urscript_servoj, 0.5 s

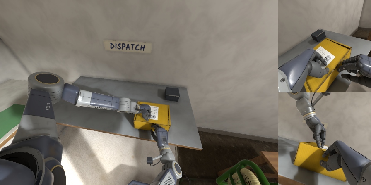R joints -94 57 144 96 71 -64 -111, 447 -11 75, 65 47 -60, 70 -6 72, 3, tips 16 34 124, 16 60 126, 6 43 74, -10 40 66, -21 39 60. L joints 32 92 -122 95 56 -19 72, 498 21 116, -11 -32 -94, -91 42 -4, 2, tips 15 -35 125, 16 -58 125, 7 -44 74, -10 -40 66, -22 -39 60. Torso joints 618. Base. Head 10 42. Camera 115 16 686, 73 13 -67, 17 -98 0
servoj([-1.6329, 0.9863, 2.5192, 1.6675, 1.2323, -1.1165, -1.9331]) # right
rq_move(247) # right
set_thumb([0.016, 0.034, 0.124]) # right
set_index([0.016, 0.060, 0.126]) # right
set_middle([0.006, 0.043, 0.074]) # right
set_ring([-0.010, 0.040, 0.066]) # right
set_little([-0.021, 0.039, 0.060]) # right
servoj([0.5608, 1.6063, -2.1244, 1.6637, 0.9853, -0.3254, 1.2514]) # left
rq_move(251) # left
set_thumb([0.015, -0.035, 0.125]) # left
set_index([0.016, -0.058, 0.125]) # left
set_middle([0.007, -0.044, 0.074]) # left
set_ring([-0.010, -0.040, 0.066]) # left
set_little([-0.022, -0.039, 0.060]) # left
set_torso([0.618])
set_base([0.000, 0.000, 0.0000])
set_head([0.1747, 0.7347])

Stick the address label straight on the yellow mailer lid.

servoj([-1.6309, 0.9839, 2.5191, 1.6646, 1.2327, -1.1168, -1.9331]) # right
set_index([0.016, 0.060, 0.125]) # right
set_ring([-0.010, 0.041, 0.065]) # right
servoj([0.6820, 1.3239, -1.8709, 1.6609, 1.0233, -0.5781, 0.8985]) # left
rq_move(238) # left
set_thumb([0.014, -0.029, 0.126]) # left
set_index([0.016, -0.058, 0.126]) # left
set_little([-0.021, -0.039, 0.060]) # left
